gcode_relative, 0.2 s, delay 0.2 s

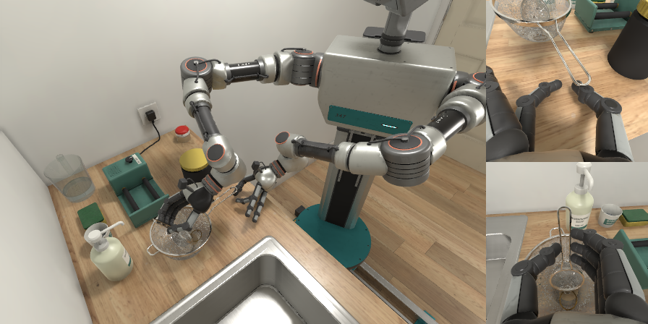R 712 -412 128, 77 -46 -44, -48 -87 7, 12, tips 0 -17 145, 23 14 146, 0 12 146, -23 11 146. L 479 -322 40, 64 -61 -47, -69 -72 0, 14, tips 0 16 145, 23 -102 129, 0 -15 147, -23 -103 129. Base. Camera 996 -1 769, -63 -36 -68, -45 89 -5

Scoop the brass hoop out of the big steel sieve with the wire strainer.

T1 G91 G1 X0.6 Y-0.6 Z-1.8 A-0.3 B-0.6 C-0.1 S0.0
T2 G91 G1 X0.0 Y0.0 Z0.0 A0.0 B0.0 C0.0 S14.2
